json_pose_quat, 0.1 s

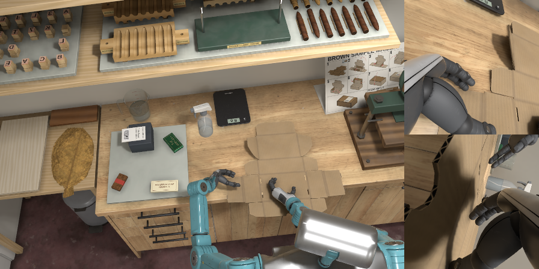R 494 -6 14, 75 -37 -54, 48 88 7, 73, tips 13 3 124, 20 91 125, 4 91 125. L 539 210 39, -8 -89 -45, -86 -16 48, 70, tips 15 -5 124, 21 -89 125, 5 -90 126. Base. Camera -240 290 1676, 54 2 -84, -8 -99 -8
{"right": {"position": [0.494, -0.006, 0.014], "rotation": [0.469, 0.233, 0.847, -0.090], "gripper": 0.073, "thumb": [0.013, 0.003, 0.124], "index": [0.020, 0.091, 0.125], "middle": [0.004, 0.091, 0.125]}, "left": {"position": [0.539, 0.210, 0.039], "rotation": [0.472, 0.726, -0.442, 0.233], "gripper": 0.070, "thumb": [0.015, -0.005, 0.124], "index": [0.021, -0.089, 0.125], "middle": [0.005, -0.090, 0.126]}, "base": [0.000, 0.000, 0.000]}

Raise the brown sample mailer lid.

{"right": {"position": [0.494, -0.008, 0.012], "rotation": [0.466, 0.235, 0.848, -0.091], "thumb": [0.015, 0.003, 0.124], "index": [0.021, 0.091, 0.125], "middle": [0.004, 0.092, 0.125]}, "left": {"position": [0.539, 0.210, 0.038], "rotation": [0.473, 0.727, -0.440, 0.231], "thumb": [0.015, -0.004, 0.124], "index": [0.021, -0.089, 0.126], "middle": [0.003, -0.090, 0.125]}}
